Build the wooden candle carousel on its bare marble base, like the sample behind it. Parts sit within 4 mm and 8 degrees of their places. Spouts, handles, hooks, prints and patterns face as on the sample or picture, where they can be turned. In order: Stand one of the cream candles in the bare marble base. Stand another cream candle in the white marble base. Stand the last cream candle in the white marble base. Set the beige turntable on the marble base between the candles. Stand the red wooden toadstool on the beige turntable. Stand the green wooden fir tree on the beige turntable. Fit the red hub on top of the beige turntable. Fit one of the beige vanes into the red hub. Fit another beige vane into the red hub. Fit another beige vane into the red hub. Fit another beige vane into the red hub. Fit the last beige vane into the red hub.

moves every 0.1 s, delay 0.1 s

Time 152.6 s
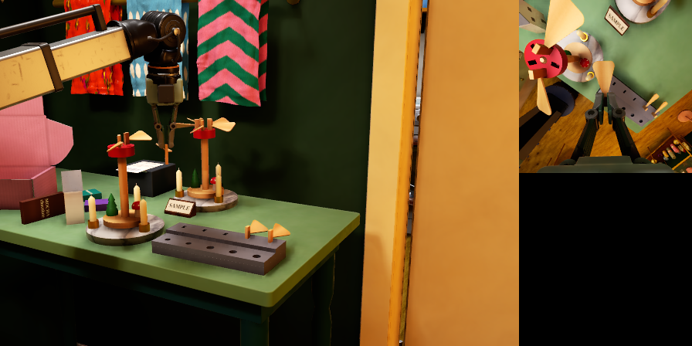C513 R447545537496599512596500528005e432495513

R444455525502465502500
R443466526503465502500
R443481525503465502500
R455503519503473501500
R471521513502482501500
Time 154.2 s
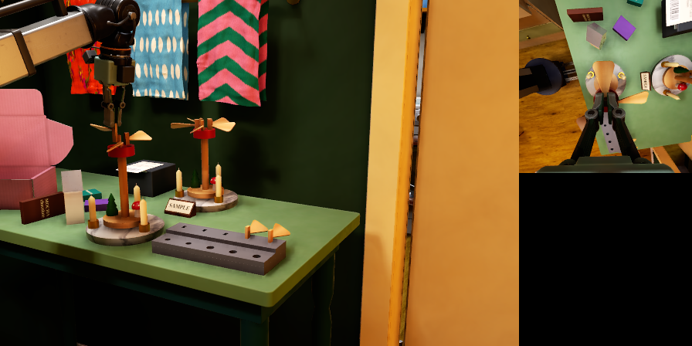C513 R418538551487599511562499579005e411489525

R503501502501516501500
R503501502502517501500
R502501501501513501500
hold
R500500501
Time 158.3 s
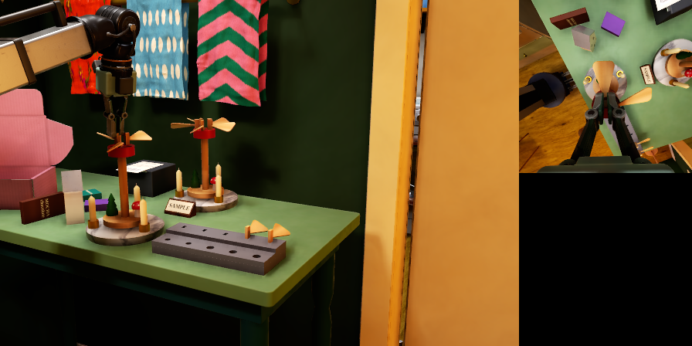C513 R419543552489598515576499565005e411494524

R500501500500500500500
hold
hold
R500500500
hold
hold
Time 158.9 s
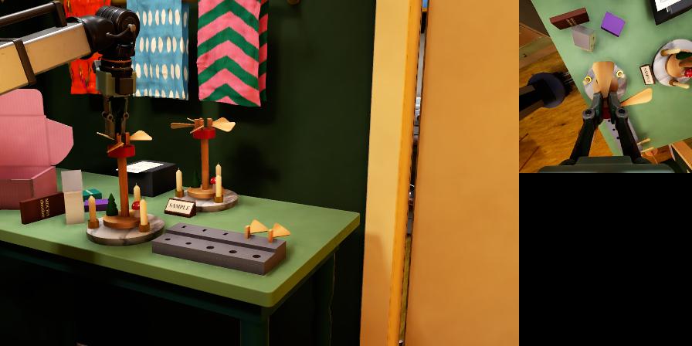C513 R419543552489598515576499565012e411494524

R500491500
R502482499500501500500
R514475494498506500500
R529477487497513501500
R544492480495519501500
R554509475494523501512
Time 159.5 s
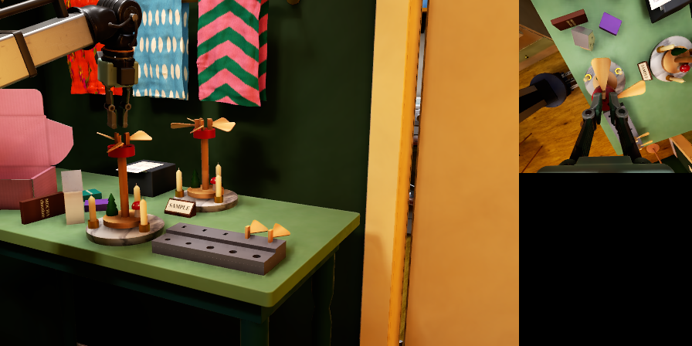C513 R422537550489598514579500561012e414489523

R558524473493526501500
R560531472493527501500
R560534473493527500500
R560536472494526500500
R560536473494526499500
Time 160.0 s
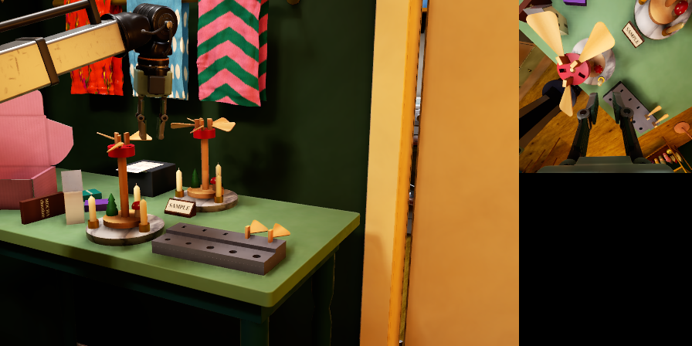C513 R443544540491599509595505532024e431494517

R560536472494526499500
R560535472494527498500
R560536472494527498500
R560535472494527498500
R559536473495527498500
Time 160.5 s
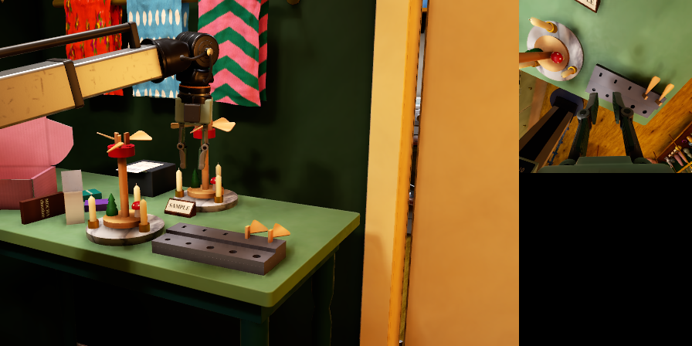C513 R466558529494600504600506497024e450506511

R558537473495526498500
R556539474495525498500
R547537478496521498500
R536535484497516498500
R522527490498510498500
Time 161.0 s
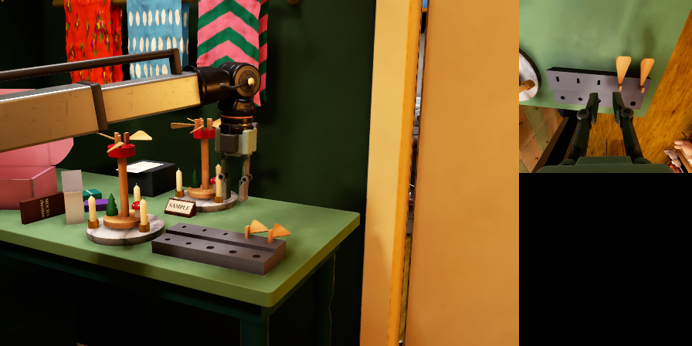C513 R487573519497600499593503463024e469518505

R511521495
R504512498
hold
hold
hold
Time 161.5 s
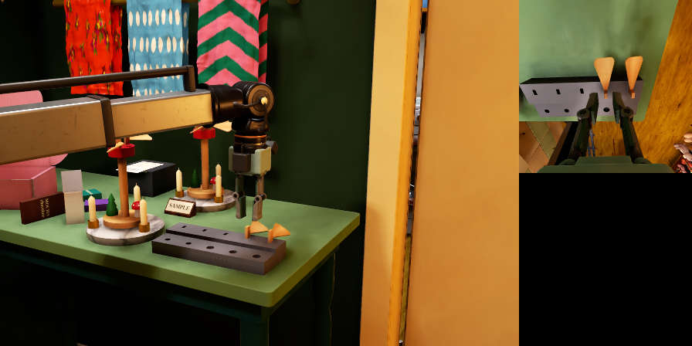C513 R493580516498600497590500455024e473525504

hold
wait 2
R500507499
R499513499
R499517499
R499516499
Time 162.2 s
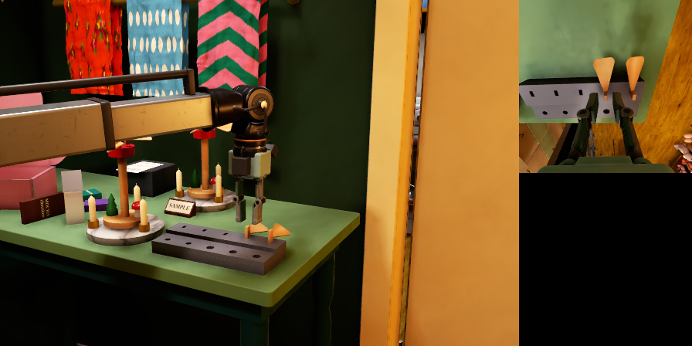C513 R493583516498600497590500455024e473526504

R500511500
hold
hold
R500501500500500500476
hold
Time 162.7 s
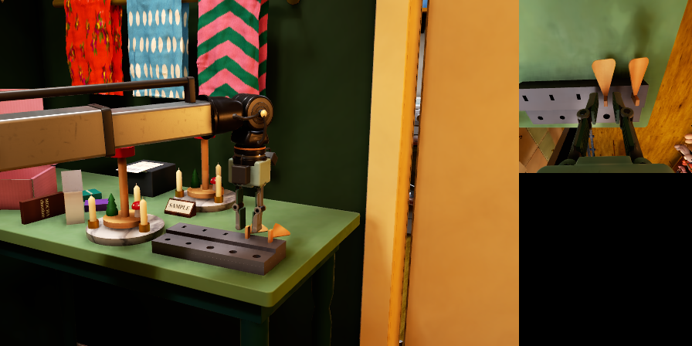C513 R493586516498600497590500455024e473530504

hold
hold
hold
hold
R500492500
R500483500
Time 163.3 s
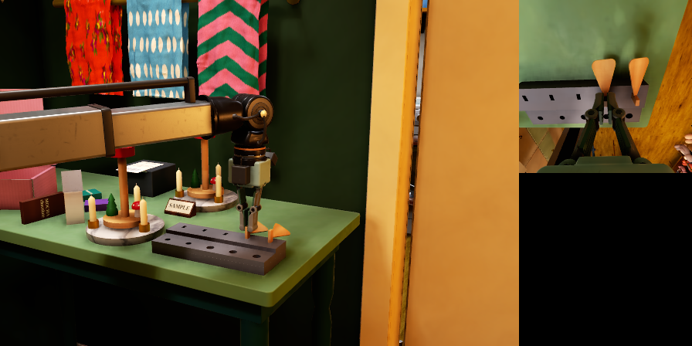C513 R493586516498600497590500455005e473530504

R500470500
R497461501500502500500
R481455509500510500500
R461454518500520499500
R444455526500528499500
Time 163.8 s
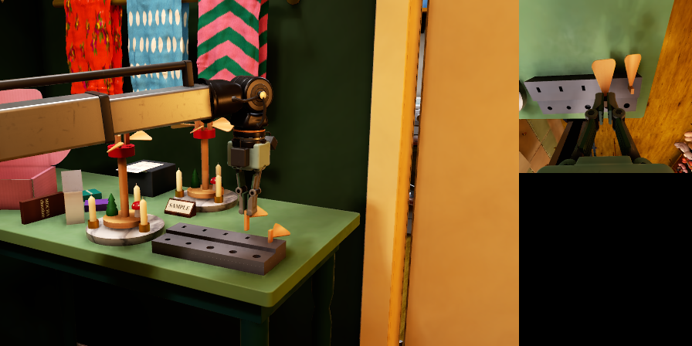C513 R492576516498600497588500453005e472521504

R436457529501532499500
R434458530501533500500
R434459530501534500500
R435459530501533500500
R437459529501532500500
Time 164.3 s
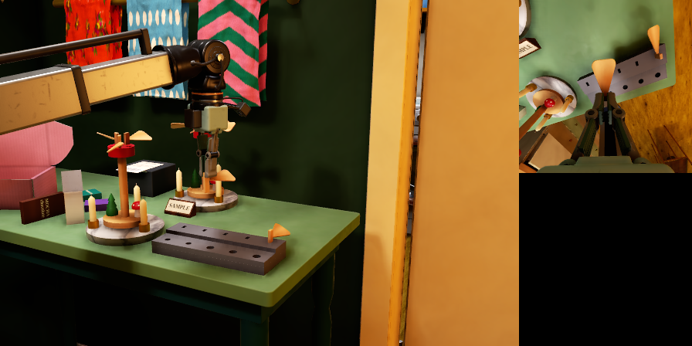C513 R469559527499600498564500423005e451506512

R438460528501532500500
R438460528501531500500
R438461528501531500500
R439463528501531500500
R445472525501528501500
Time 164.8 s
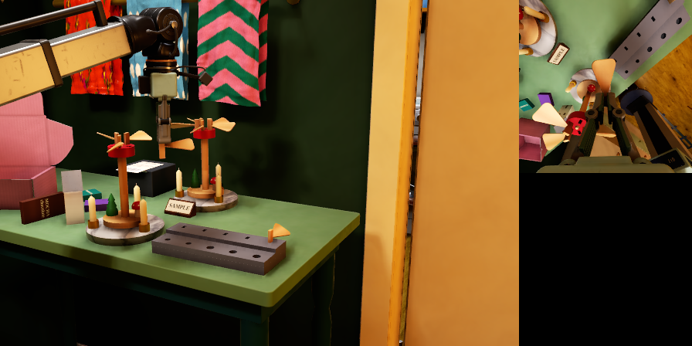C513 R445543539499600500526500404005e430493521

R454483522501524501500
R469496514501517501500
R482505508
R493508503
hold
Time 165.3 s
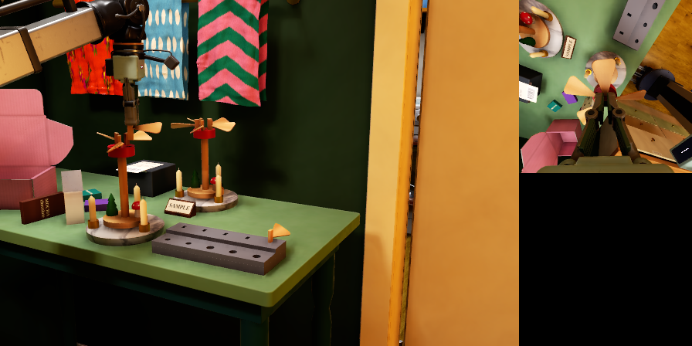C513 R429537547499600501497501400005e415488527

hold
hold
hold
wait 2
R500500499499505499500
R500501499499510499500
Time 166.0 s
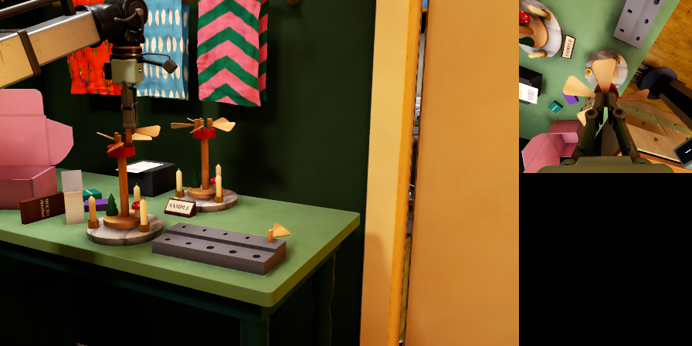C513 R428538547499600502496502400005e415489527

R499501498499514499500
R499501498499515499500
R499501498499512500500
hold
R500500499500503500500
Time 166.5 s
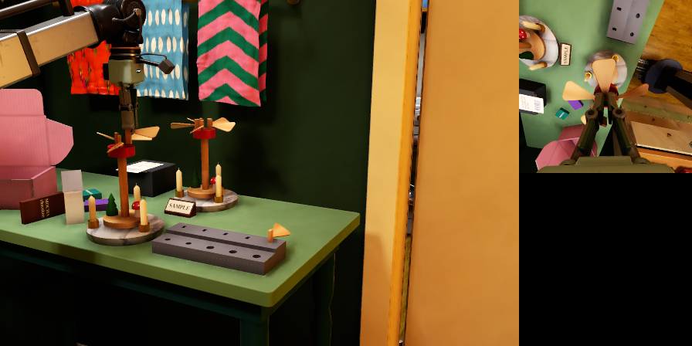C513 R428539546500600500479500402005e414489527

hold
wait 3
R500501500
R500502500500501500500
R500503500
R500504500
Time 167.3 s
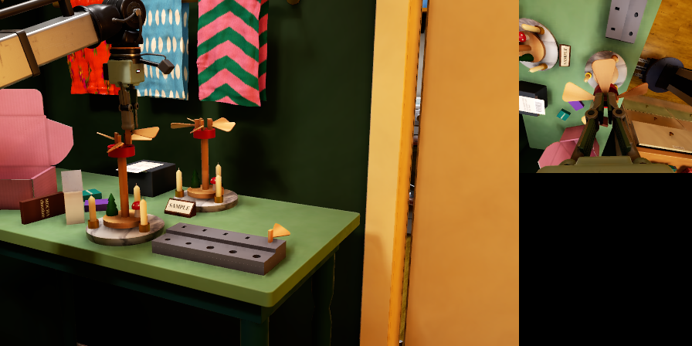C513 R428539546500600500478500403005e414489526

R500505500500500501500
R501506500
R501507500501500502500
R501507500501500503500
R501508500
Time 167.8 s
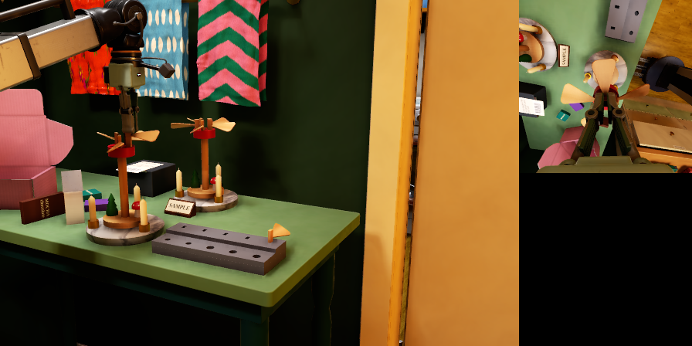C513 R428541546499600500477500403005e415491526

R501509500500500503500
R501509500500500503500
R501510500501500503500
R501510500501500503500
R501510500
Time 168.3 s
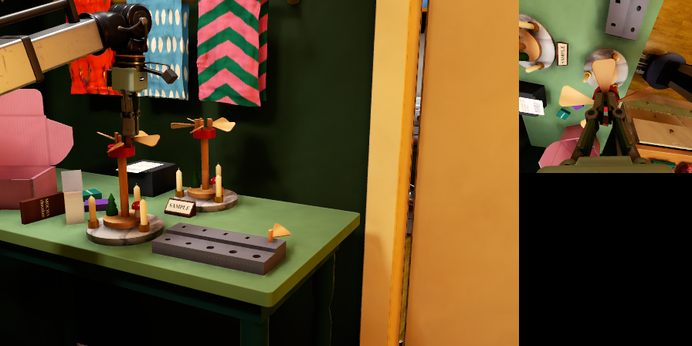C513 R429543546495600502477500403005e417493526

R500510500
R500510500
R500510500
hold
R500508501
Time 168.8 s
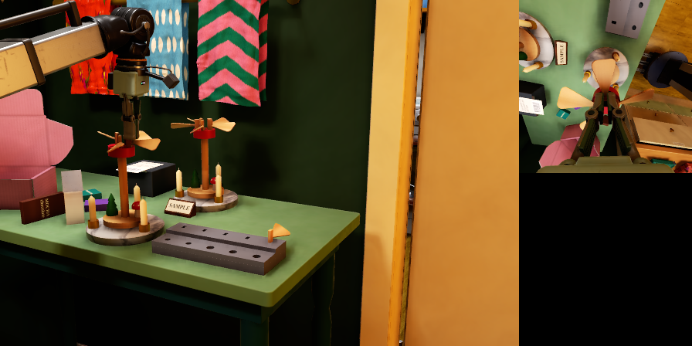C513 R429544546494600503477501403005e418494525

R500506501
R500503501
R500501500
R499500500499500498500
R498499501498499494500
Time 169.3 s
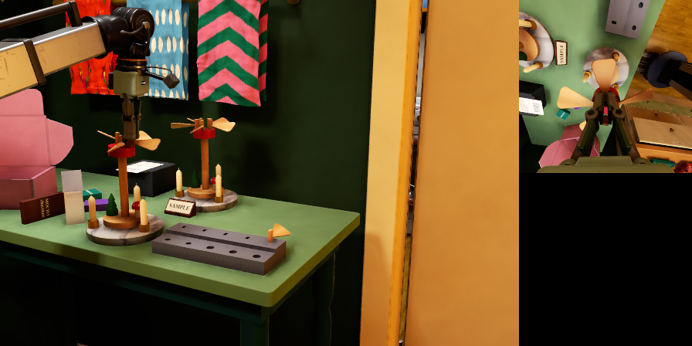C513 R429544546494600502477501403005e418494526

R498499501498499493500
hold
R499500500
hold
hold
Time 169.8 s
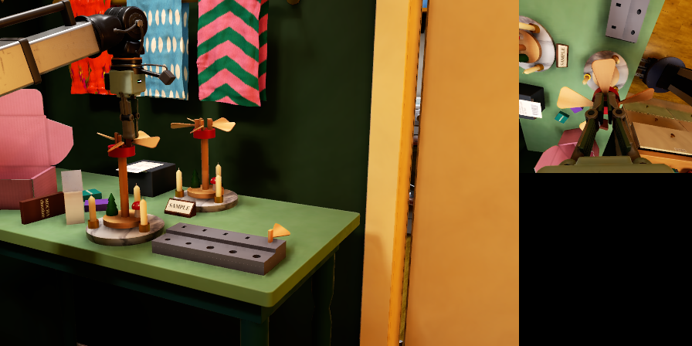C513 R428544546500600500478500402005e414494526

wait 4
R500501500500500500510
R500501500500500500506
hold
hold
hold
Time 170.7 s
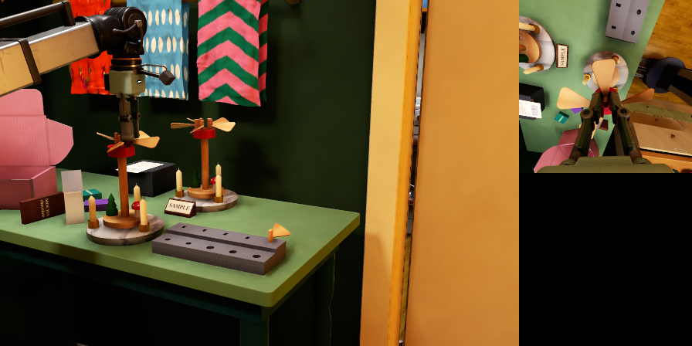C513 R428544546500600500478500402012e414494526

hold
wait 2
R500490500
R502481499500499500500
R514474493500493500500
R528475487500486500500
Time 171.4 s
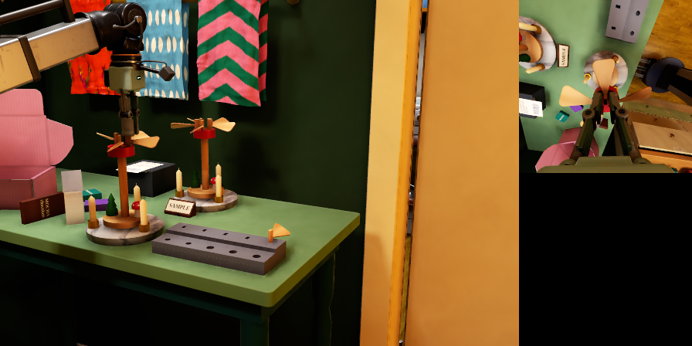C513 R428541546500600500478500402012e414492526

R544490480499478500500
R554507475499473500512
R560523473499470500500
R562531472499470500500
R562534472499470501500
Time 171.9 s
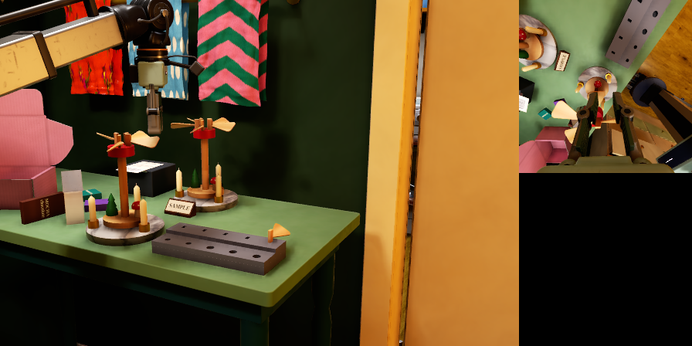C513 R446540538500600500509500400024e428490521

R561536472499470501500
R561536472499469501500
R561536472500469500500
R561535472500469500500
R561536472500470500500
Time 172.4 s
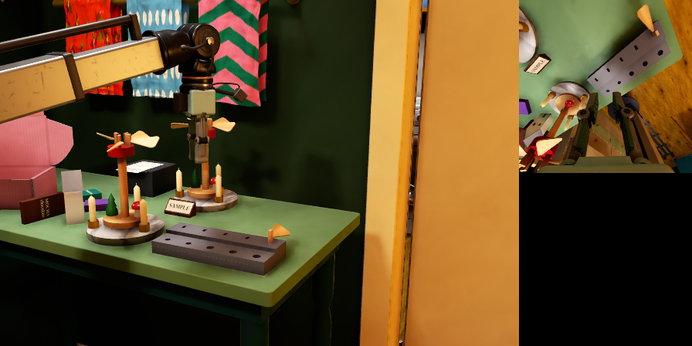C513 R469554527499600498547499412024e449501513

R561535472499470500500
R561536472499470501500
R560537473499470501500
R558539474499471501500
R549537478500476500500
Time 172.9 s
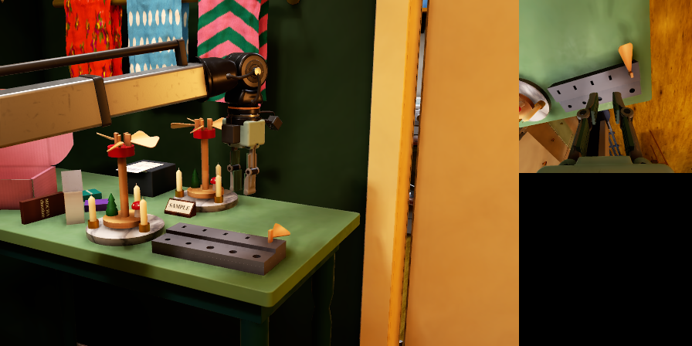C513 R492568516498600497578500437024e471513504

R537535483500481500500
R523528489500488500500
R512522494
hold
hold
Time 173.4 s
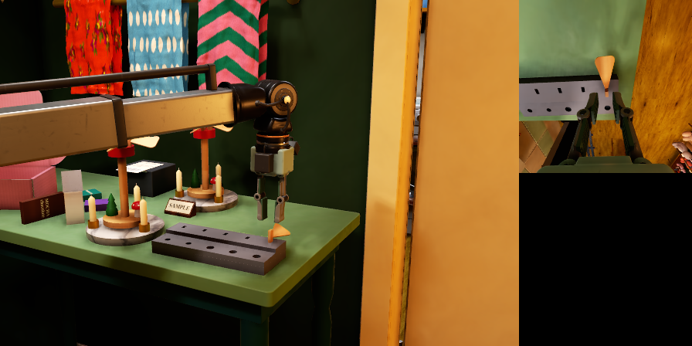C513 R504580510498600497589500455024e484524499

hold
R500501500
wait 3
R500506500
R500512500
R500516500
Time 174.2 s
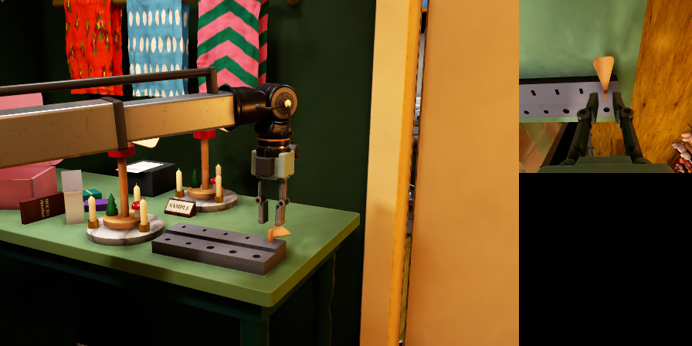C513 R504581510498600497589500455024e484526499

R500515500
R500510500
R500506500
hold
R500501500500500500476
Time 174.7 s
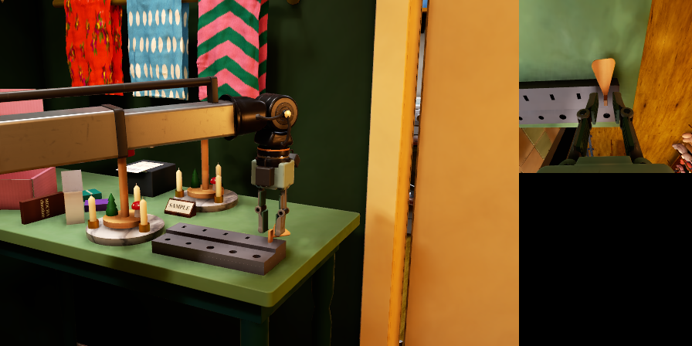C513 R504586510498600497589500455024e484530499

hold
hold
hold
hold
hold
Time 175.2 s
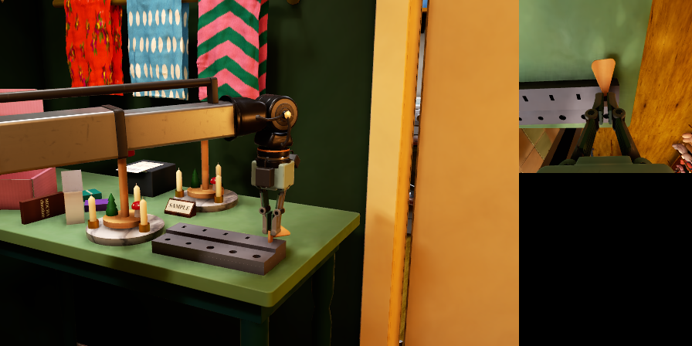C513 R504586510498600497589500455005e484530499

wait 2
R500493500
R500483500
R500469500
R498457501500498500500
R488446504500491500500
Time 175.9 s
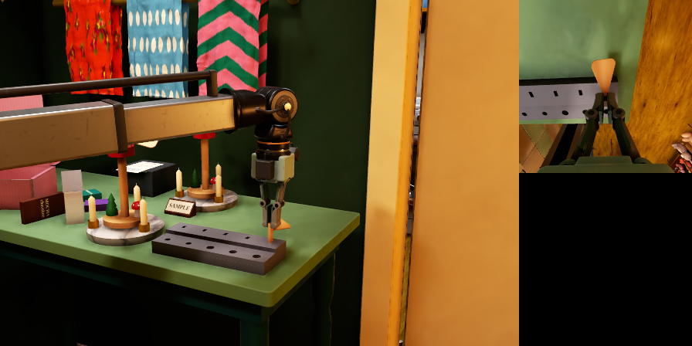C513 R504581510498600497589500455005e484527499

R476441509500481500500
R462443514501471501500
R453450518501463501500
R447458520501458501500
R445464521501456501500
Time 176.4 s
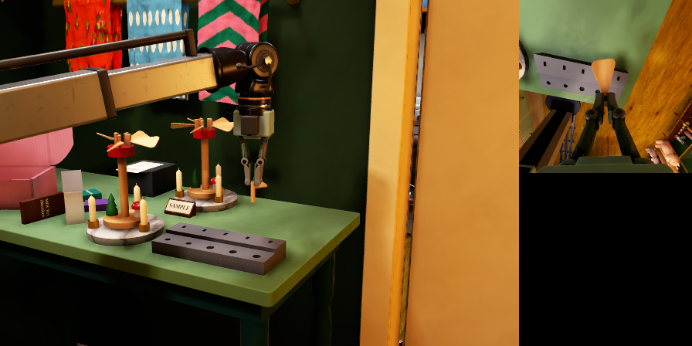C513 R493560515499600497599501484005e475509502

R444467521501456501500
R445469521501456502500
R445469521501456501500
R445469521501456501500
R445469521501456501500
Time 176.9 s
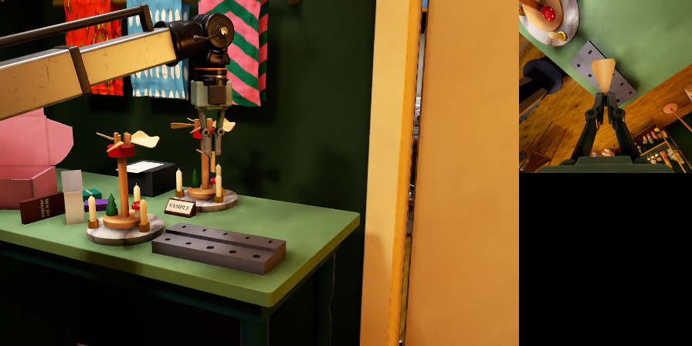C513 R472547523499600498591502541005e456497508

R445469521501456501500
R445470520500456501500
R445469520501456501500
R445469521500456501500
R445469521501456501500
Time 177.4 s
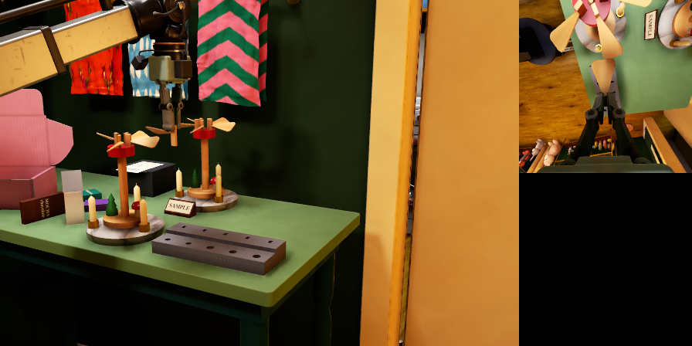C513 R451535531500600498553502585005e437487515

R445470521501456501500
R445470521501456501500
R445474521501456501500
R446481520500457501500
R451503519500461501500
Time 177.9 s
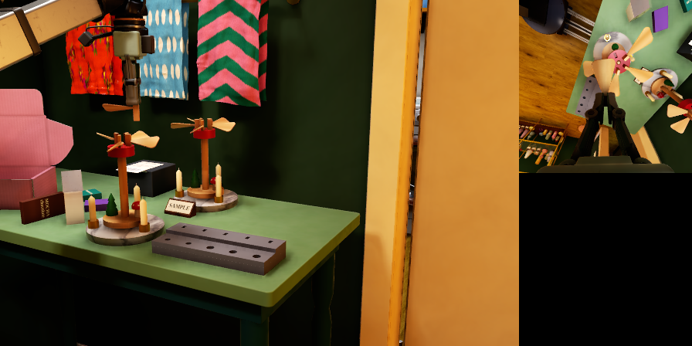C513 R430524540500600499497501600005e418477521

R458524516500466501500
R471539511501476500500
R483542506
R493535502
R498525501
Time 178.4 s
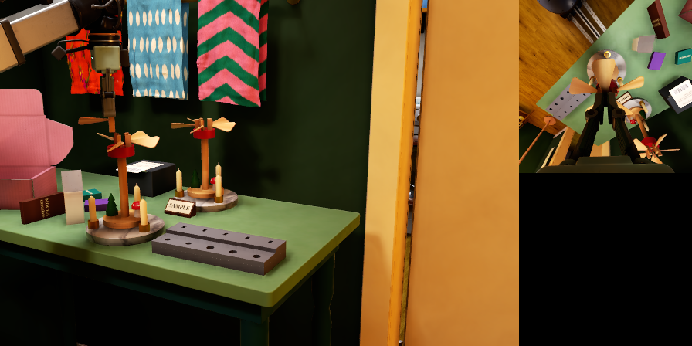C513 R417533545500600499461501592005e405483525

R499515501
hold
R500503500
hold
hold
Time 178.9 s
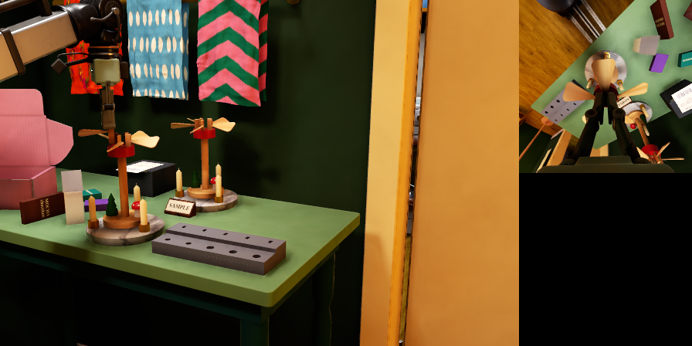C513 R417538545500600500461500592005e404489525

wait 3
R500502500501500501500
R500503500
R500505500
R500506500
R499507500500500499500
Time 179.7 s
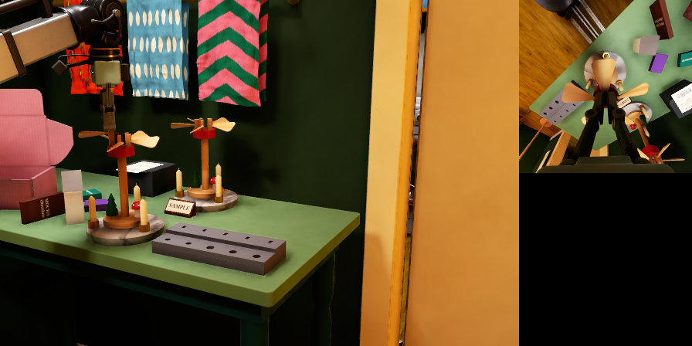C513 R417539545499600501461499592005e404490525

R499507500501500498500
R499507499501500497500
R499507499501500497500
R499508500501500497500
R499509500501500497500
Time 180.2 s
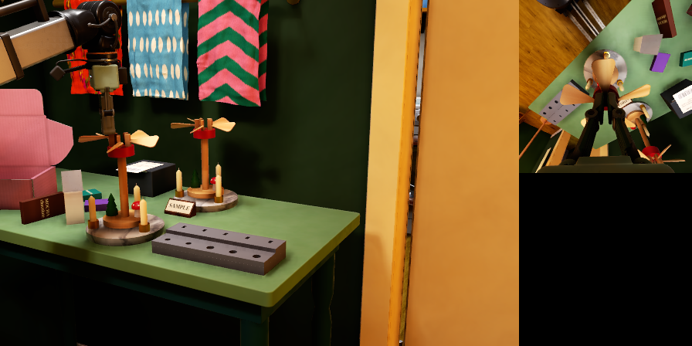C513 R416541545502600502461499592005e403492524

R499510500501500497500
R500511500501500498500
R500511500
R500511501
R500511501
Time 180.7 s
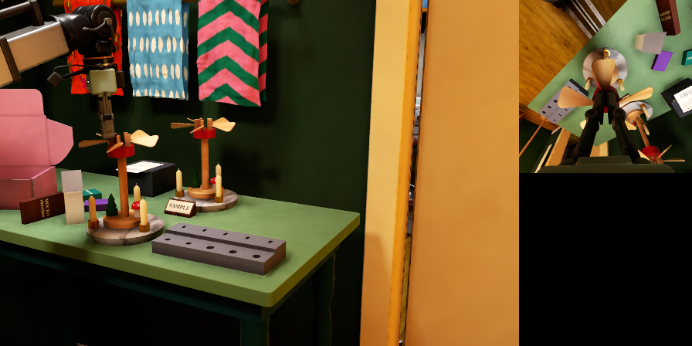C513 R416544545505600503461499592005e401494523

R501510501
hold
R501508501
R501506501
R500503500
R500501500
R501500500499500502500
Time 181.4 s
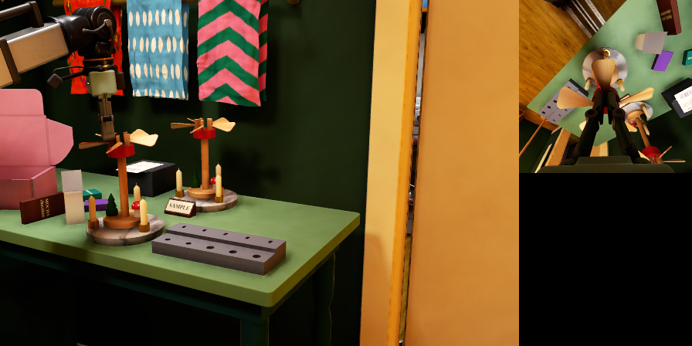C513 R416544545506600503461499592005e400495523

R502499501498500506500
R502499501497500507500
R502499501
hold
hold
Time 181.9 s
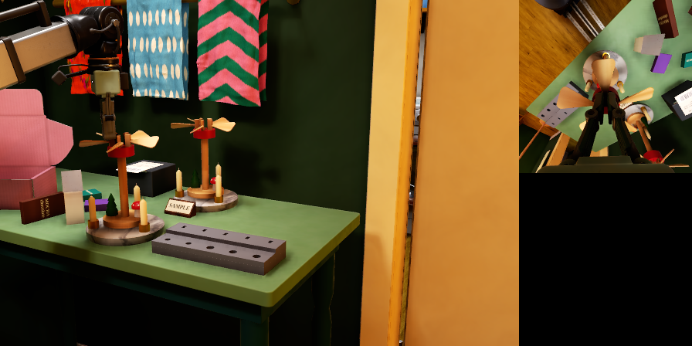C513 R417544545500600501461499592005e404494524

hold
R500500500500500500510
R500500500500500500506
hold
hold
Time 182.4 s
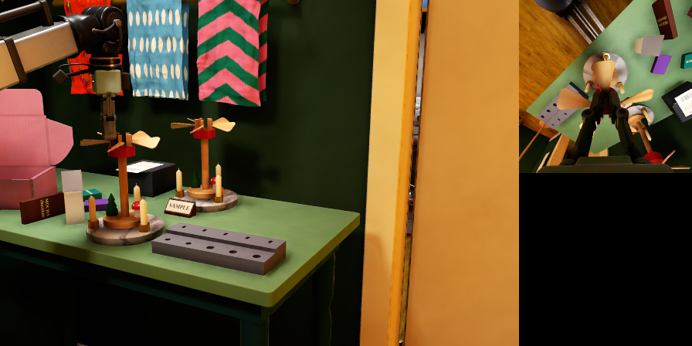C513 R417544545499600500461499592016e404494525

hold
hold
R500492500
R499484499
R495471492502500499500
R490463483503500498500
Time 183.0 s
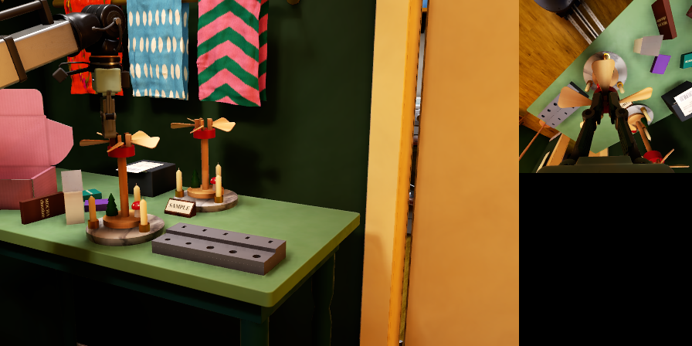C513 R417542545499600500461499592012e404492525

R483457473505500497500
R480457467506500496540
R480463468505500497540
R483471473504500497540
R488480481503500498540
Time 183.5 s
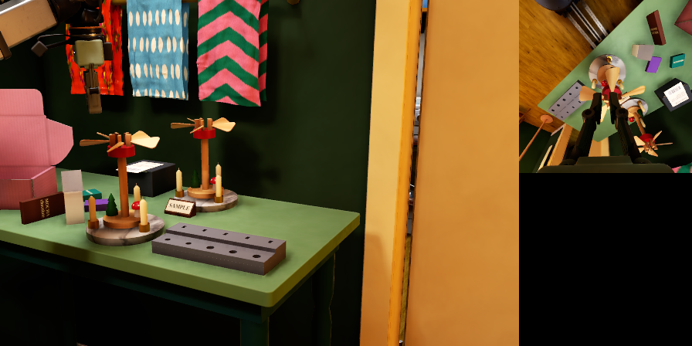C513 R411527536503600506461495592017e397480513

R492486487502500499540
R496492493501500500539
hold
R500499499500500500500
hold
